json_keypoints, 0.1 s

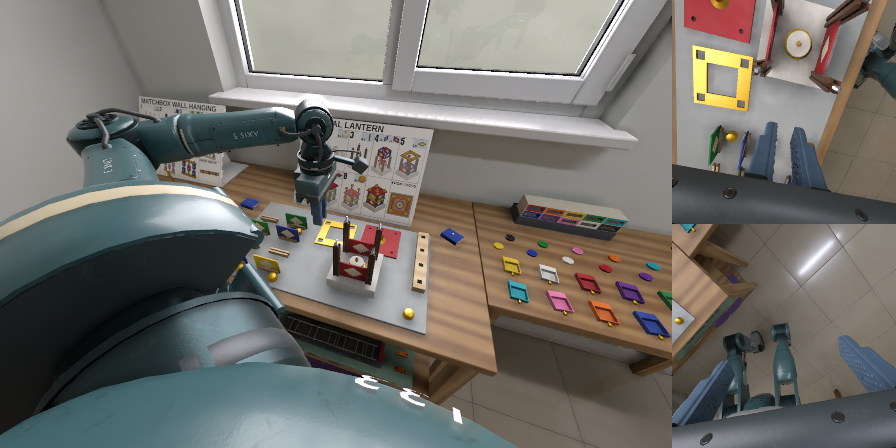R 361 -208 382, 0 0 -100, 0 -100 0, 110. L 333 397 180, 0 -1 -100, -86 -51 1, 16. Base. Head 48 42. Camera 85 63 530, 49 56 -67, 75 -66 0
{"right": {"points": [360.9, -208.1, 502.1, 360.9, -143.0, 382.2, 360.9, -273.0, 382.0]}, "left": {"points": [333.0, 398.8, 300.0, 317.4, 388.1, 180.2, 348.4, 406.3, 179.9]}, "base": [0.0, 0.0, 0.000], "head": [0.845, 0.732]}

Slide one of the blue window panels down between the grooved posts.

{"right": {"points": [360.9, -208.1, 502.3, 360.9, -143.0, 382.3, 360.9, -273.0, 382.3]}, "left": {"points": [326.5, 451.5, 266.3, 311.0, 441.5, 146.4, 342.0, 459.7, 146.3]}, "base": [0.0, -0.1, 0.000]}
